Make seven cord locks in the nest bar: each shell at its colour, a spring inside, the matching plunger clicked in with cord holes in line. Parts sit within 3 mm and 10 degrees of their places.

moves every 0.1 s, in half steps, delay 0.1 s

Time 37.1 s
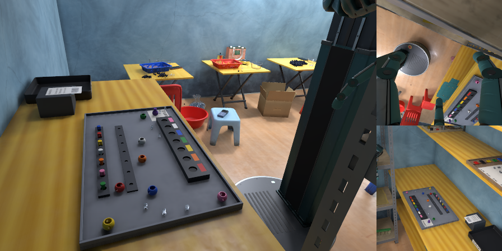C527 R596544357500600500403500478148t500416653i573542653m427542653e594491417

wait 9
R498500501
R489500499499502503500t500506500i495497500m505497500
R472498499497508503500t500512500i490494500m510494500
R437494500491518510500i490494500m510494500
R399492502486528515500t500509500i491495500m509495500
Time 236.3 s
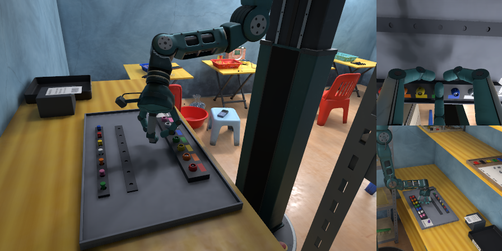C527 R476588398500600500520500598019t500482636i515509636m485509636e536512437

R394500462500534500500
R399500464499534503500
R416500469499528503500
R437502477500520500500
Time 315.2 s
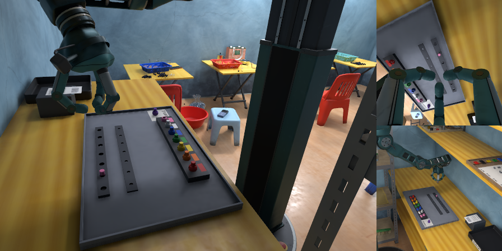C527 R454553365500600500415500552019t500482637i516509637m484509637e495489409

R500524500e501526502
R500536500e501538502
R500546500e500542500
R500556500e500542500
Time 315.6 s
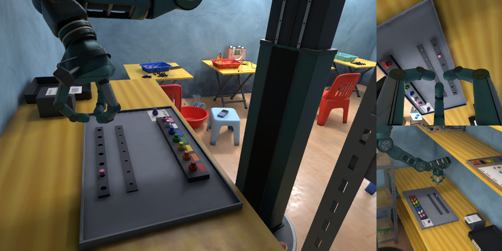C527 R454561365500600500415500552019t500482637i516509637m484509637e495496409

R500552500e500542500
R500542500e500542500
R500538500e500542500
R500540500e500542500
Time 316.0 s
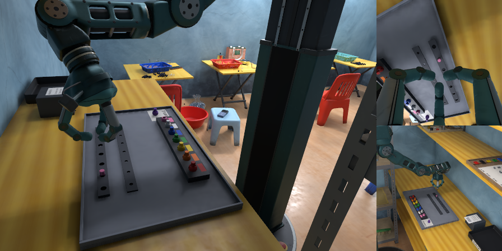C527 R454571365500600500415500552019t500482637i516509637m484509637e495505409

R500542500e500542500
R500540500e500542500
R500540500e501542502
R500542500e500542500
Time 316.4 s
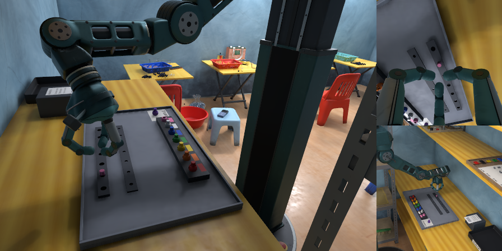C527 R454580365500600500415500552019t500482637i516509637m484509637e495514409

R500542500e500542500
R500536500e501544502
R500524500e503542501
hold
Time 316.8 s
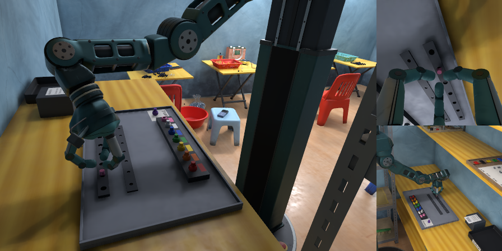C527 R454588365500600500415500552019t500482637i516509637m484509637e495524409

R500502500
hold
hold
hold
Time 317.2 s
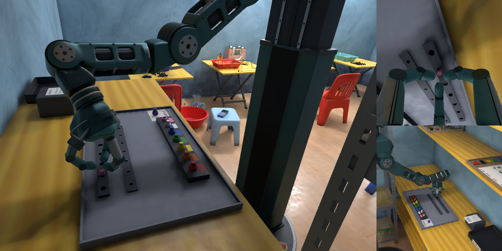C527 R454588365500600500415500552019t500482637i516509637m484509637e495524409

R500502500t500502499i499499499m501499499
R499504498m502499499
R499512498m501499499
R500516500
R500516500m501500500
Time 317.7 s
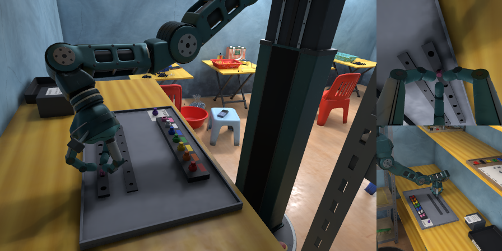C527 R454590365500600500415500552016t500484636i515508636m486508636e495523408

R500512500
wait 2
Rt500501501i499499501m501499501
Rt500504501i496498501m504498501
hold
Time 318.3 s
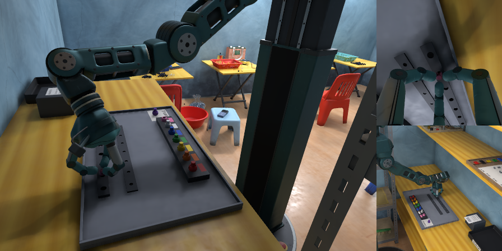C527 R454592365500600500415500552015t500485636i514508636m487508636e494523408

Rt500505500i496497500m505497500
Rt500505500i495497500m505497500
Rt500505500i495497500m505497500
Rt500501499i498499498m502499498
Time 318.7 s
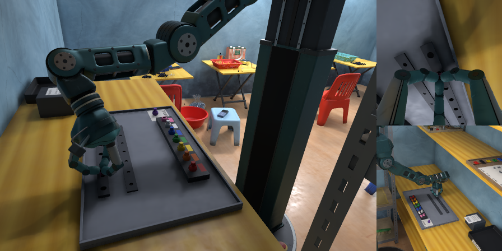C527 R454591365500600500415500552006t500489637i511506638m491505638e494523408

hold
hold
hold
hold
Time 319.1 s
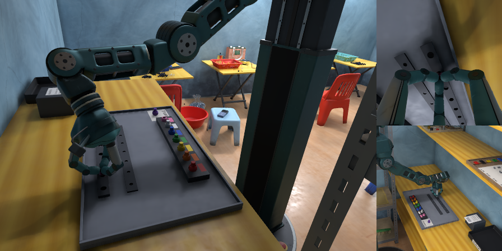C527 R454592365500600500415500552006t500489637i511506637m490505637e494523408

hold
R500496500t500505496i492496494m508496494
R500492500t500511492i485491487m516491487
R501482502t500516486i478487478m523487477
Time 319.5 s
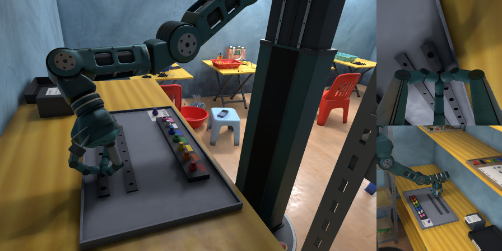C527 R454591365500600500415500552006t500490636i511506637m491505637e495523408

R502472506500504500500t500518485i476486476m524486475
R508464518500514500500
R515462533500528500500
R525470557500544500500
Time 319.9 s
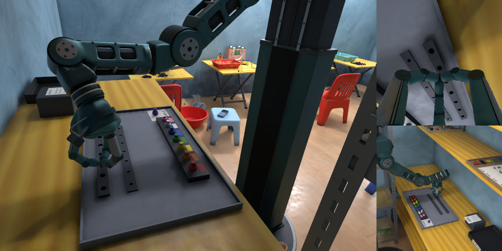C527 R455585368500600500419500558006t500490637i511506637m491505637e499530413

R534480577500558500500
R545490595500564500500
R550498605500566500500
R552502609499568498500
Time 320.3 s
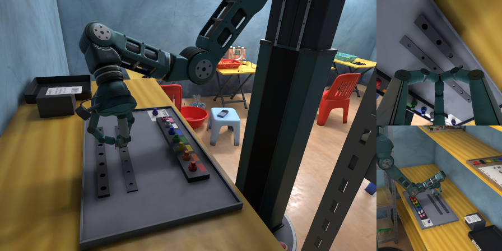C527 R463581385499600500450500587006t500490637i511506637m491505637e514546428

R550502612501574497500
R550500612502576499500
R550500610502576499500
R548500604502572499500
